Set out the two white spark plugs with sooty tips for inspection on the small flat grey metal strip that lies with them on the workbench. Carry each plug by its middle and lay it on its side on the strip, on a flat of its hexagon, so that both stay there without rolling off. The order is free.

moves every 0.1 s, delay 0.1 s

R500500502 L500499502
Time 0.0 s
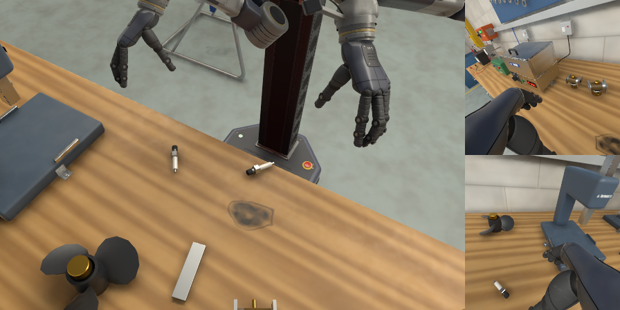C553 R451635417522588459411501455096t515488623i521606624m504606625r487607622l472604602e522636466 L549619366475594476453510588096t515512623i521394624m504394625r487393622l472396602e625590410

Lm500502500
Li498500500m500519499r500511501l500502501
R499499501 Li496500500m500544485r500542494l502524507
L499499501i495500500m501556462r502564467l506554496
Li496500500m502543456r503553447l507562468
Lm502519467r502525453l504539454
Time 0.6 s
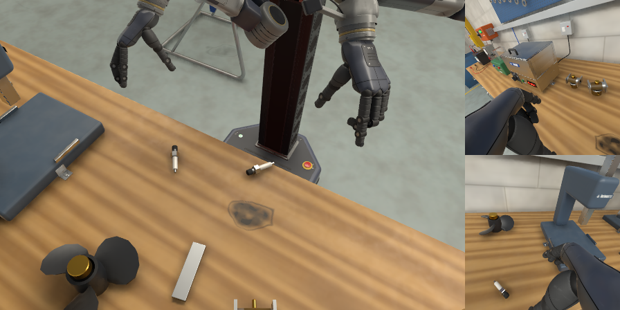C553 R451635417522588459411501455096t515488623i521606624m504606625r487607622l472604602e522636466 L549619365475594476453510588073t515512623i516395624m505452592r489456592l477448599e625590410

Lr501504475l502513464
Lm501501493
Lt500499500i500503501m500500496r500500497l501500494
L497506505499500501500t500491501i500514501
L492516511499500502500t500488501i500516501
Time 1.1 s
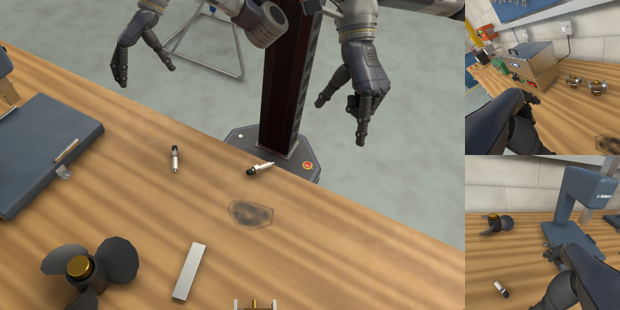C553 R451634417522588459411501455096t515488623i521606624m504606625r487607622l472604602e522636466 L549619366475594476453510588070t515511623i515396624m506456575r490460567l479461562e625590410

L487526516499500503500t500485501i500514500
Re501500500 L484534519499500505500t500487500i500512500e494518494
L482538521499501506500t500487500i500514500e492521494
Re500500500 L481539522498501506500t500487500i500513500e490525492
L481539522498500506500t500488500i500505500e489528492
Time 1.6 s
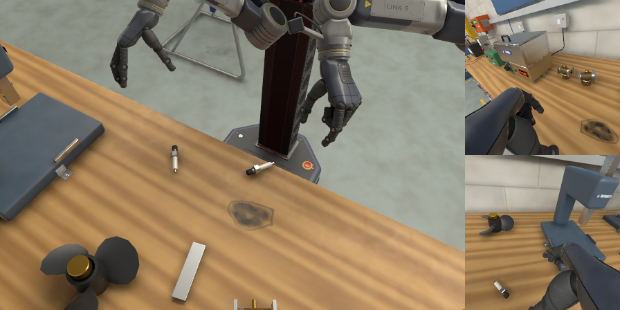C553 R451635417522588459411501455096t515488623i521606624m504606625r487607622l472604602e522636465 L541636374467591474453508588037t515491624i515421625m506456575r490460566l479461560e623598407

L480539521498500507500t499500500e487526493
L480541520498500508500t500492499i500510499m500500498r500499499l500500498e488531496
L481540518498501509500t500499500i500502500m500500499r500499500l500500499e489532501
L482537515498501510500t500496500e493529504
L484533511497501511500m500500501e497529510
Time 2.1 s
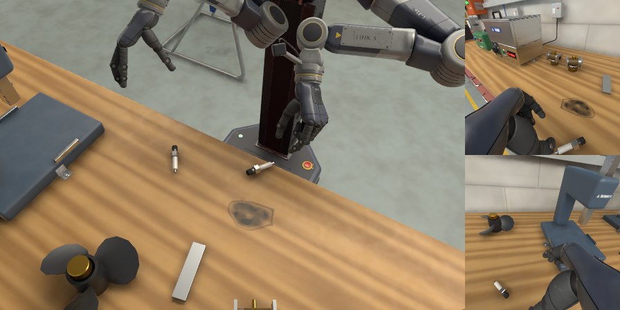C553 R451635417522588459411501455096t515488623i521606624m504606625r487607622l472604602e522636466 L530658384454584471453504588023t515481624i516429625m506456573r490460566l479461559e616615405

L487524507497500510500e501528514
L492514504498500507500e504522514
L496507502499500504500e505513510
hold
hold
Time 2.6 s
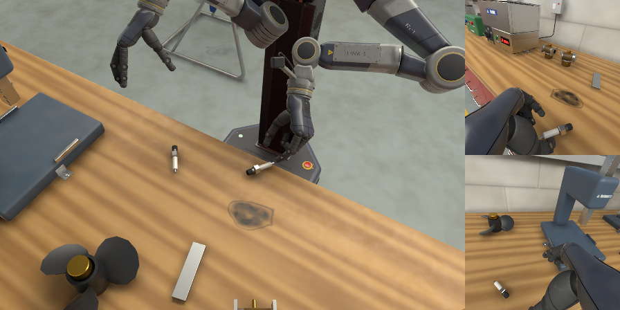C553 R451634417522588459411501455096t515488623i521606624m504606625r487607622l472604602e522636466 L525668387442576469453500588024t515481624i516426625m506456574r490459566l479461559e616627410

hold
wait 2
L499498502
hold
hold
L499501501t500499500
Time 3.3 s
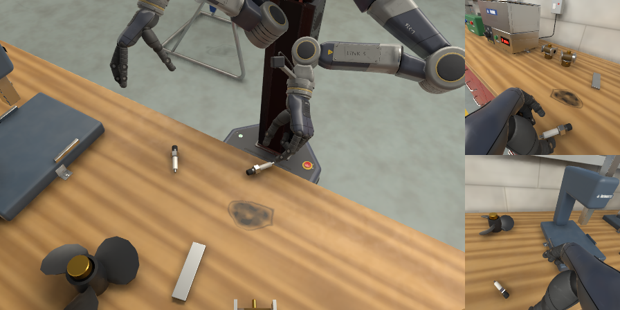C553 R451634417522588459411501455096t515488623i521606624m504606625r487607622l472604602e522635466 L524667387443576469453500588024t515481624i516426625m506456574r490459566l479461559e616628410

L494508499t500495500i499504500e498511504
L489515495500501500500e494521509
L486520492t500495500i500504500
L485521492
L488516495t501493499i501507499m500500498r500500498l500500499
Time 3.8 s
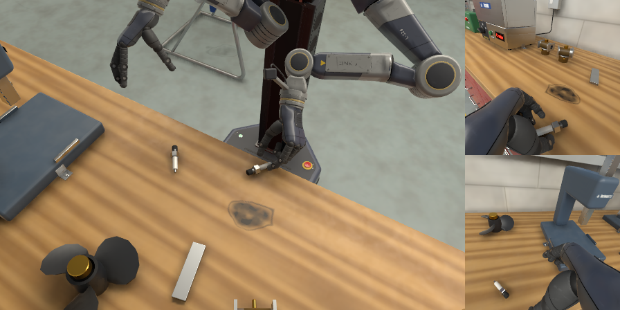C553 R451634417522588459411501455096t515488623i521606624m504606625r487607622l472604602e522636466 L519676383442576470453500588017t515475624i515430625m506456574r490459566l479461559e612636412

L492509498t500499500i500502500m500501500r500501500l501500500
L495505499t500495499i500506499m500500499r500500499l501500499
L497503500t499498501i499503501m500500501r500500501l500500501
Ll500500501
L499501501t500498501i500503501m500500501
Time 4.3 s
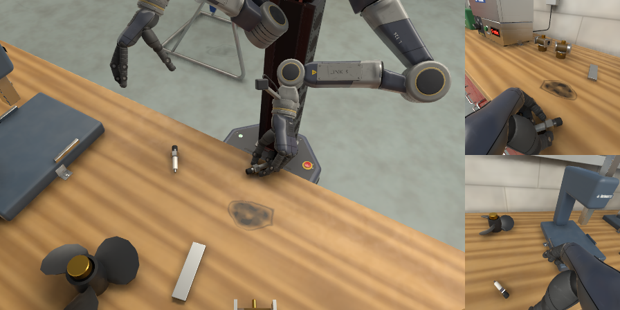C553 R451634417522588459411501455096t515488623i521606624m504606625r487607622l472604602e522636466 L516679382442576469453500588009t515470624i515436626m506457574r490460566l479461559e609637412

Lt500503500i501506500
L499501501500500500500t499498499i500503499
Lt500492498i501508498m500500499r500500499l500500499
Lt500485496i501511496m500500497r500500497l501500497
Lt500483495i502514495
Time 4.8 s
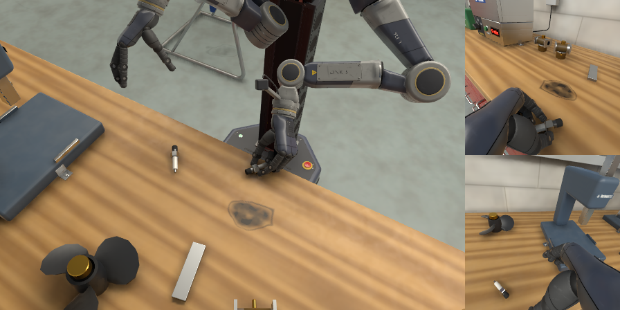C553 R451635417522588459411501455096t515488623i521606624m504606625r487607622l472604602e522636466 L516679382442575469453500588006t516469624i515439626m506456573r490460565l479461559e609638412

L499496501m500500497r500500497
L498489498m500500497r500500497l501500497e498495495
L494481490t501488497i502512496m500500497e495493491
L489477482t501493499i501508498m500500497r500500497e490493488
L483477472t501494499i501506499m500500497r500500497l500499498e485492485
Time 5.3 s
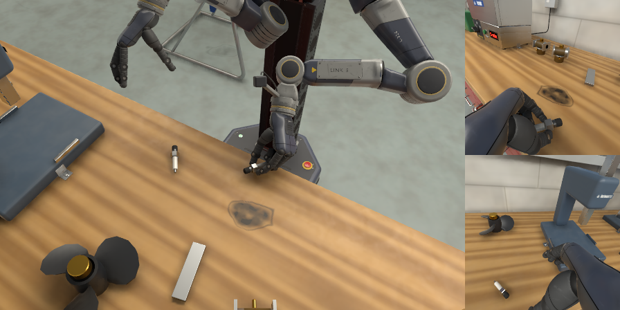C553 R451635417522588459411501455096t515488623i521606624m504606625r487607622l472604602e522636466 L513672377442576469453500588005t515468624i515439625m507456569r490460561l479461555e607635409

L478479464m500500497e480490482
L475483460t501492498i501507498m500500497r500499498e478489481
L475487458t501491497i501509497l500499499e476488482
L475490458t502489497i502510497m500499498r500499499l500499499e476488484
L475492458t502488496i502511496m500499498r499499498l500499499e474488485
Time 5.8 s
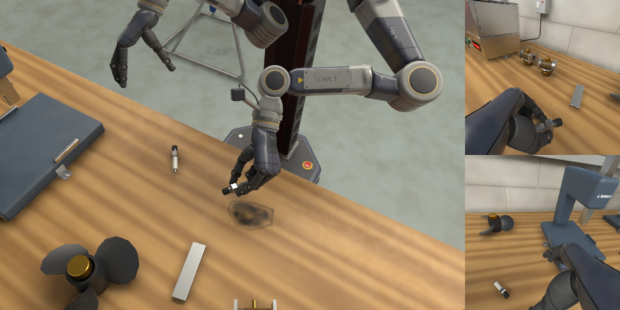C553 R451634416522588459411501455096t515488623i521606624m504606625r487607622l472604602e522635466 L500665355442576470453500589006t515468624i515439626m507456565r490459558l479459552e594629399

L475494457t502487496i502513496l500499499e473489486
L475496457t502485495i502514495r500499499l500499499e471489488
L475498457r500499499e469490490
L475499457e466489491
L475501457t501486496r500499499e463489493
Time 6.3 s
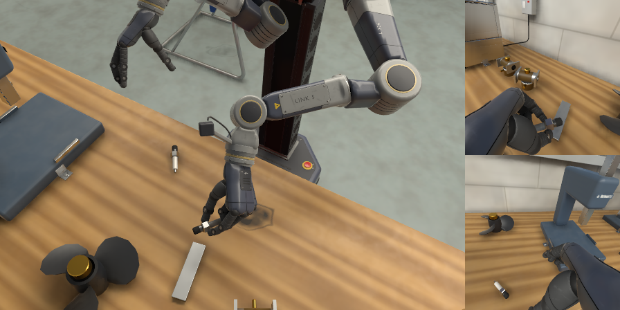C553 R451635417522588459411501455096t515488623i521606624m504606625r487607622l472604602e522635466 L487663333442576470454499589005t516468624i516439625m507455563r490458556l478458551e581624394

L476502458e460490496
L479505462e459492499
L482507468e461495503
L488508478e469497504
L494510488
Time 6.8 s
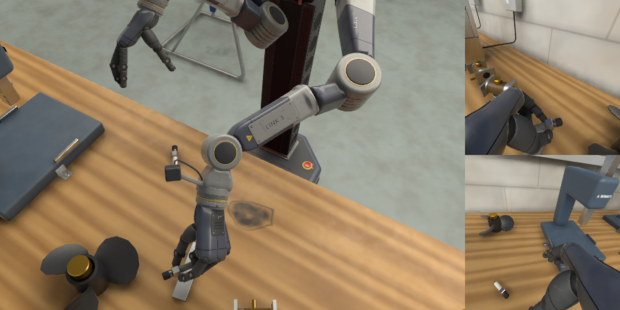C553 R450635416522588459411501455096t515488623i521606624m504606625r487607622l472604602e522636466 L474667312442576470454499589006t515468624i516439625m507455563r490457556l478458551e558619393

L498506494
hold
Lt502488496i501512496
Lt502492498i501507498
Lt502494498i501506498r500500501
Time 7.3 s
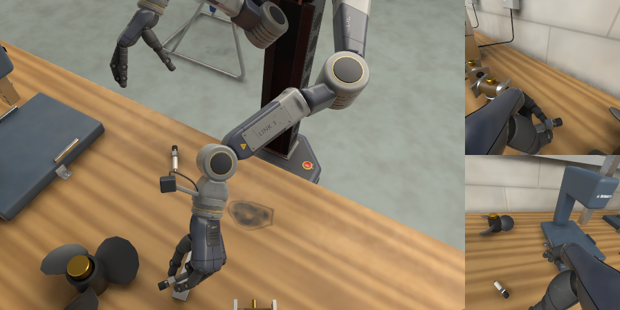C553 R451634417522588459411501455096t515488623i521606624m504606625r487607622l472604602e522636466 L474668310442576469453500588006t516468624i515439625m507455563r490457556l478458551e555619394

Lm500500501l500501501
L501503502
L501509501500499500500m500500502r500500501
L501513500500498500500
L501513500499498500500
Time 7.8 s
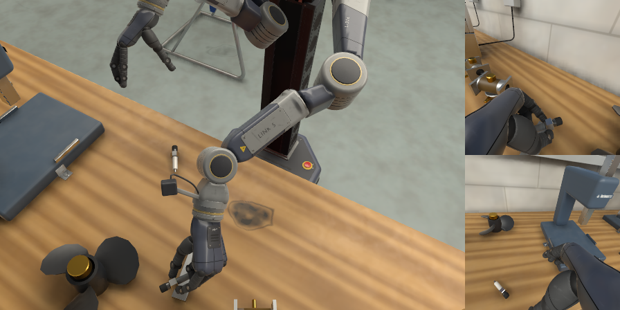C553 R451634417522588459411501455096t515488623i521606624m504606625r487607622l472604602e522636466 L474671309442576469452500588006t517469624i516438625m507455564r490457557l478459552e554620394

L501511501t500497499i500503499
L501507502t500501500i500501500m500500499
L500504502t500502500i500499500
Lt500503500i500497500
L500500502t500503500i500496500
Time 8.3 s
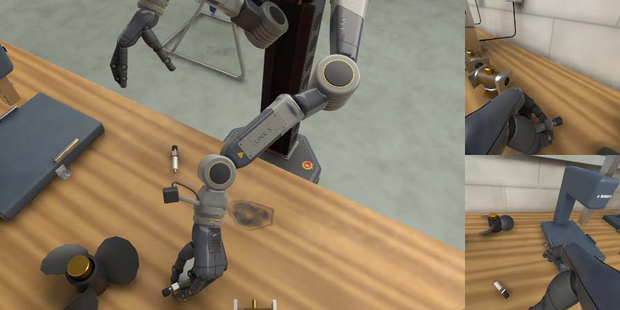C553 R451634417522588459411501455096t515488623i521606624m504606625r487607622l472604602e522636466 L474677309443575468451500587009t516471624i515437625m507455564r490457558l478459552e552623396

Lt500505500i500493500m500500502r500501502l500500502
Lt499504500m500502504r500500503
Lm500500506r500502506l501502505
Lm499500506
Li499500500m499500506r500501504l500500503
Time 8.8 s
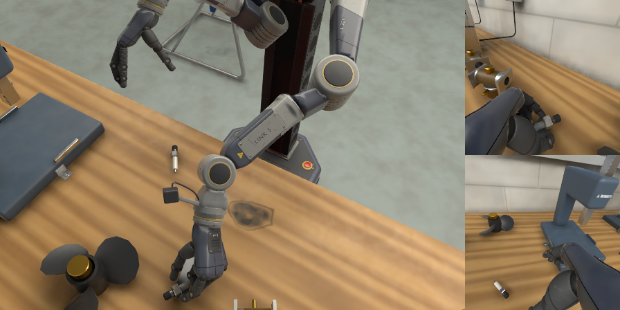C553 R451635417522588459411501455096t515488623i521606624m504606625r487607622l472604602e522636466 L474677309443575468451500587017t516476624i516430625m507456570r490459563l479461557e552623396

Ll500500502
Ri499500500m500493500r500499500 Lm500500502r500500502l500500502
Ri497500500m500467494r500480501l501492504 Lm500500501
Ri495500500m501444473r501448487l503463506
Ri495500500m502448456r502437457l507439486
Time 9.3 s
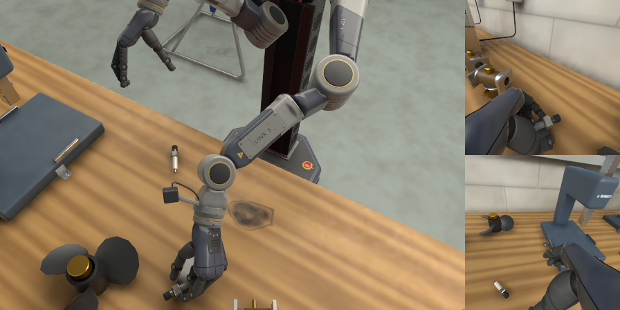C553 R450635417522588459411501455093t515488623i519606624m504586623r487595623l472600605e522636466 L474677309443575468451501587017t516476624i515430625m506457573r490459566l478461559e552623396

Rm501470460r502456447l507444457
Rr502484459l505472452
Rm501498492r501498486l501496470
Rm501500494r500500498l500501493
Rr500500498l500500498
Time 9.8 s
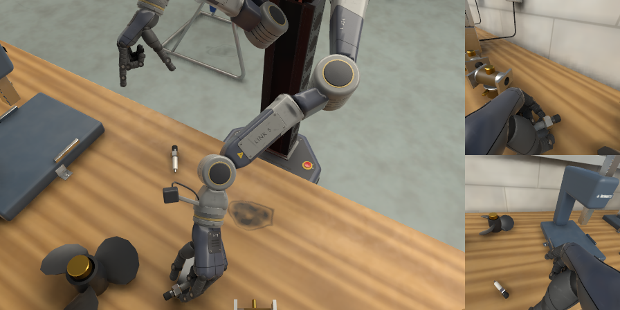C553 R451634417522588459411501455072t515488623i515605624m506543577r490540570l479539561e522636466 L474677309443575468451501587017t516476624i515430625m506457574r490459566l478461559e552623396

Rm500500497r500501496 Li500501500
R500500501t500503501i500492502 L501498502t499504500i500497500
R502505500499501500500t500511502i500483502 L504492504i500496500
R505511498499502500500t500511501i500484501 L509483506t499504500
R508517495498504499500t500512500i500489500 L516471510t500502500e530491491
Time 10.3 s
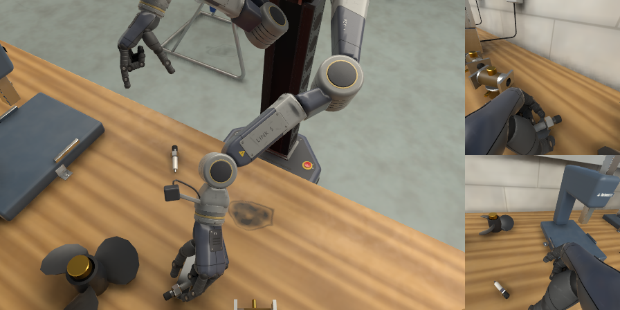C553 R451637416521588458410501457055t515497625i515590626m506544574r490540566l479539560e523638469 L476673310443575468451501587022t515479624i515427625m506457574r490459566l478461559e556622394

R510522493497505499500t500510500i500490500 L522462513t500503500i500497500
R511527492496506499500t500511500i500488500 L527460514501500500500t500510500i500491500
R511530490496507499500t500513500i500489500 L530461514t500509500
R512532489496508499500t500511500i500495500 L534467514e539491498
R512532488495509499500t500510500i500496500 L538472513e541491501
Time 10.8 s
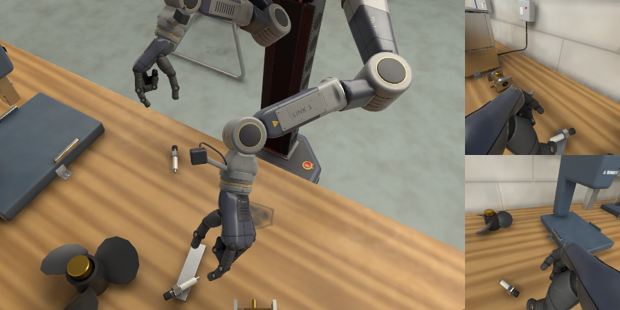C553 R457652410518585450405501468031t515513625i515576626m506544574r490540566l479539560e527648486 L491654317443575468451500587036t515488624i515418626m506457574r490459566l478461559e578617391

R511531488494510499500t500505500i500491499m500500499r500500499l500500499 L543479513e544495506
R510529489494511499500t500499500i500498500m500500501r500499500 L546485512e544499510
R508523490495510499500t500502499i500497499m500500501r500499500 L543491510e541501513
R505517492495509499500t500502500i500503500m500500501r500500501 L538495509e533502513
R502511495496507499500 L528498507e524502511
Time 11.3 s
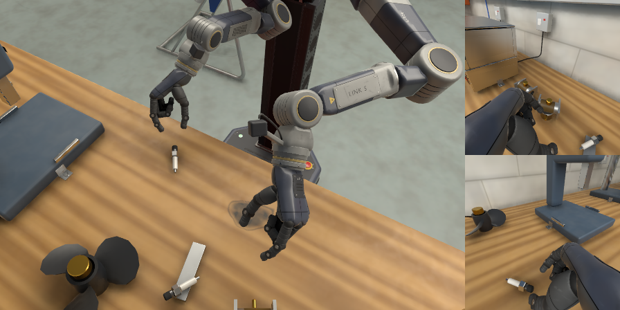C553 R462665403510579440401500484025t515518624i515572625m506543575r490540566l478539559e529651497 L513647322443575468451500587037t515489624i515417625m506457574r490459566l478461559e597616395

R501507498498504500500 L519500505e517500508
R500503499499502500500 L510500503e508500504
hold
hold
hold
hold
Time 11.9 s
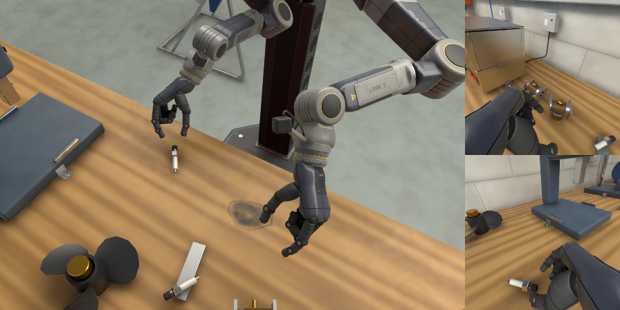C553 R462668401506577437401500490024t515520625i515573625m506543575r490540567l478539559e530651498 L520647323443576468451500587037t515489624i515417625m506457574r490459566l478461559e606617399

R500499502
R499499503
R499499503e503497499
hold
hold
R501508495t500504500i500498500
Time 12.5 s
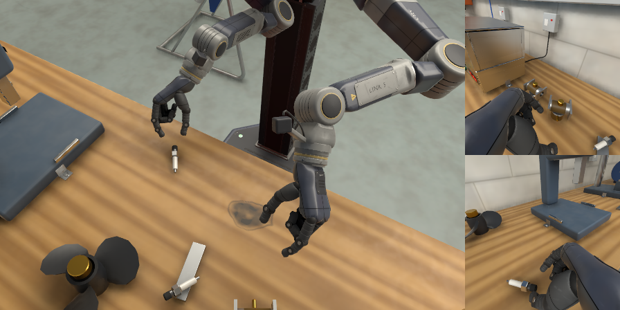C553 R462668402506577437401500490024t515520625i515573625m506543575r490540567l478539559e531650498 L520647323443576468451500587037t515489624i515417625m506457574r490459566l478461559e606617399

R501516488t500505500i500496500
R501519485499501500500
R501520485t500501500i499500500
R501516488t500505499i500496499m500500499r500500499
R501509493t500503500i500498500
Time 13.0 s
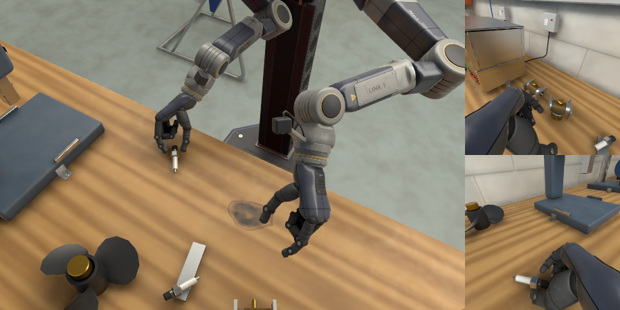C553 R463678394506577437400500490017t516525624i515571625m506543575r490540566l478539559e529651495 L520647323443576468451500587037t515489624i515417625m506457574r490459566l478461559e606617399

R500505497t500504500i500496500
R500503499t500503500
R500502500t500504500i500497500
Rt499504500i500496500m500500501
hold
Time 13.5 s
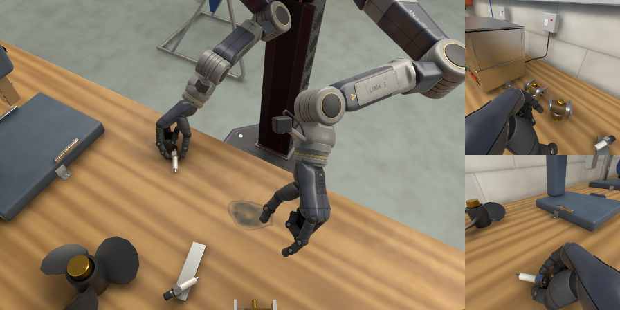C553 R463679392506577436400500490009t516530624i515566625m506543574r490540566l478539559e528651494 L520647323443576468451500587037t515489624i515417625m506457574r490459566l478461559e606616399

Rt499504500i500496500
R499501501t499505500i500496500
Rt499503500i499500500
R500500501t499505498i501496499m500500499
R500496500t499510496i501490497m500500497r500500497l501501498
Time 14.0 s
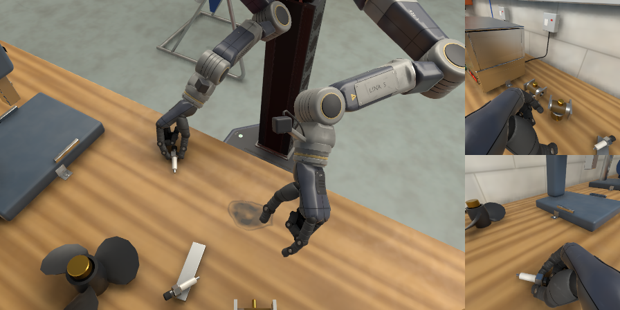C553 R463679392506577436400500490006t516532625i515564626m506543575r490540566l478539559e528651494 L520647323443576468451500587037t515489624i515417625m506457574r490459566l478461559e606617399

R500489497t500514495i502486495
R502479489500498500500t500509497i501491497m500500497r500500497l501501497
R506473480500496500500t501505499i501495499m500500497r500500497 L500498502
R509474467500493500500m500500497r500500497l500500498
R511478457500491500500m500500497r500500497l500500498
